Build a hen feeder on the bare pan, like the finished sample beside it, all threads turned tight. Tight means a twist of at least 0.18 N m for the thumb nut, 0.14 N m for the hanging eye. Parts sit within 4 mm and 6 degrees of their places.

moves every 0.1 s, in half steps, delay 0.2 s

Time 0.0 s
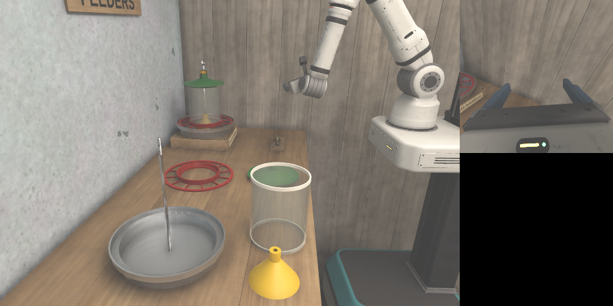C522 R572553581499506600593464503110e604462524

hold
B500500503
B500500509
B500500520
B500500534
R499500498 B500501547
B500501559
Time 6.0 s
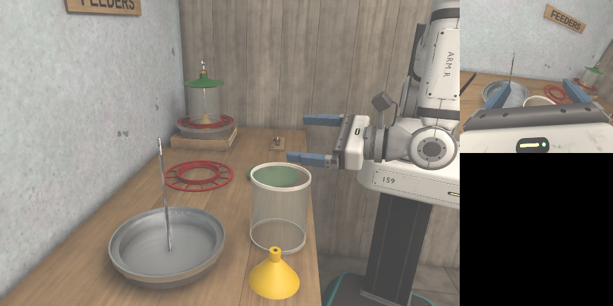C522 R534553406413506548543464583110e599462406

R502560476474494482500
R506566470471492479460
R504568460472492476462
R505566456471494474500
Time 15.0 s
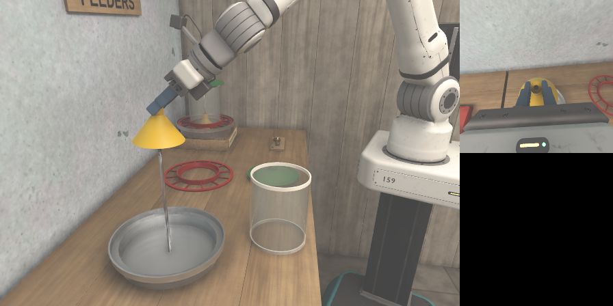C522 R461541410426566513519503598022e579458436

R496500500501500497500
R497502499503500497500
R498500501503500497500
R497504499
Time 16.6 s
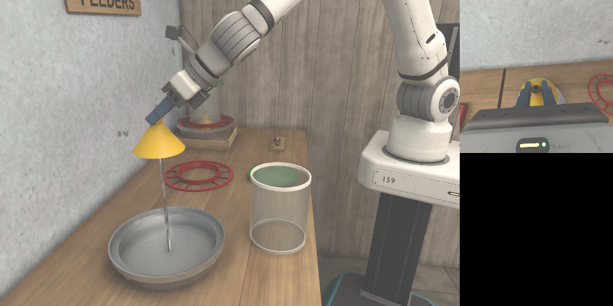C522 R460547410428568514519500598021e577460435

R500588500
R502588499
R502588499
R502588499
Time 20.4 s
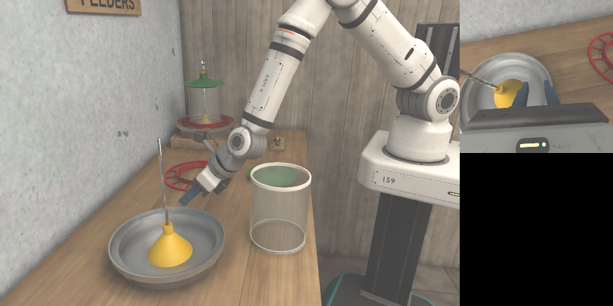C522 R471604435435572523534501594031e553481435

R493504620497520493500
R490506617498520494500
R489510615498520494500
R490510617498520494500
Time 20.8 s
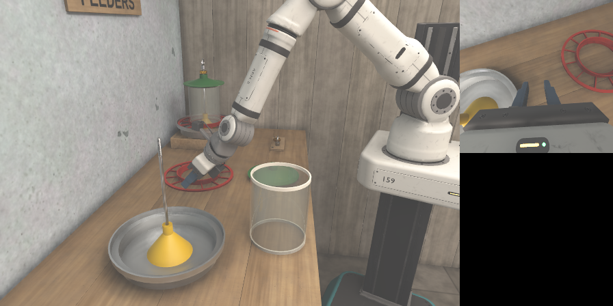C522 R470605459443576531548500588031e550481448

R491512619496520495500
R490512617496522495500
R490512606496520495500
R492514588497516497500
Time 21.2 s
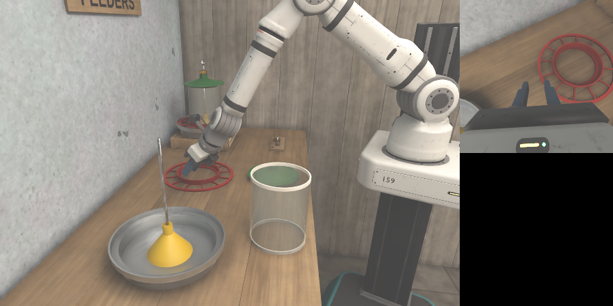C522 R467607483451579537560500580031e547483460

R493518560499510498500
R492524535
R492518514
R497506503500500500500
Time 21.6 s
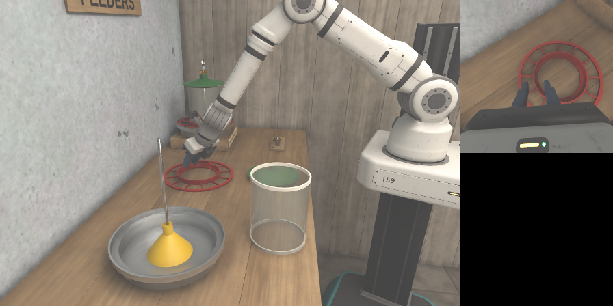C522 R466611501457581540569500573031e545488470

R500498500
hold
hold
hold
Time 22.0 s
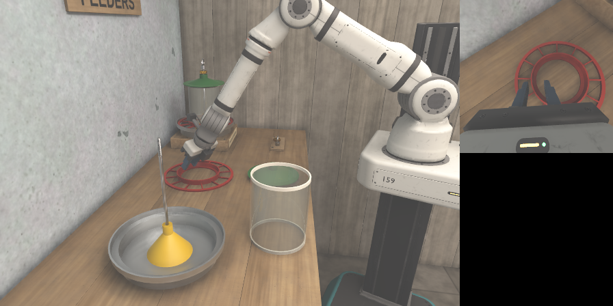C522 R465613503458581540569500572031e544490471

hold
R492510495
R482520492
R476532494
R477538502
R480540510
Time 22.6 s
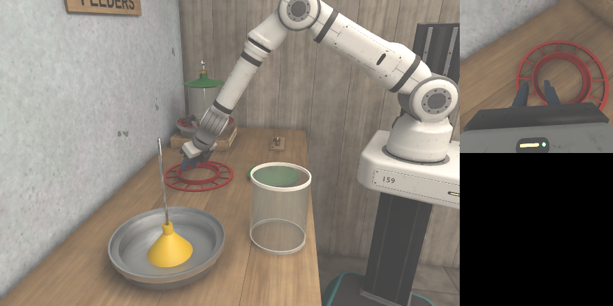C522 R463615502458581540569500572031e543492471

R483538513
R487532511
R491524510500500500468
R496514506
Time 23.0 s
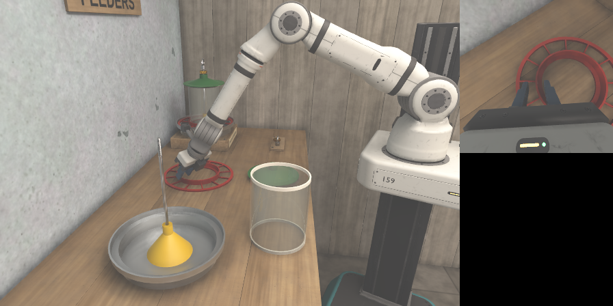C522 R459623503458581540569500572031e538500472

hold
R500500500
hold
hold
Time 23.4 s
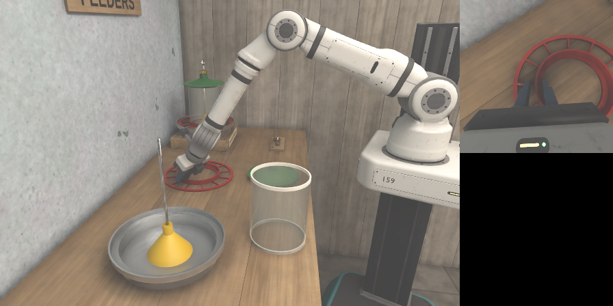C522 R458626504458581540569500572021e537503472

hold
hold
hold
hold
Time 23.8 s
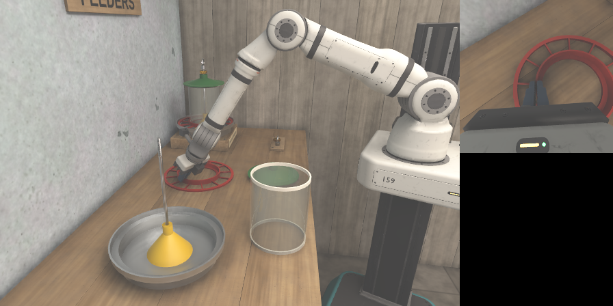C522 R458626504458581541569499572003e537503472

R497480499
R498456494
R501428474499496503500
R503414452500490500500
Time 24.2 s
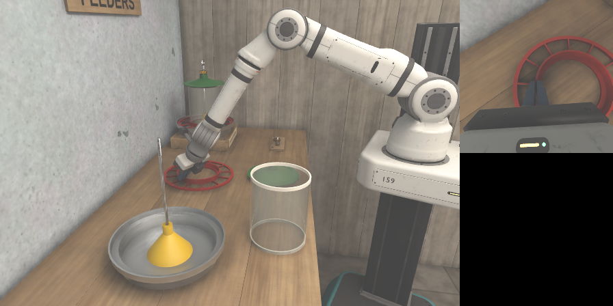C522 R457624504458581541569499572003e537503472

R507410431500486500500
R507414421500486500500
R505418417500486500500
R505416415500484500500
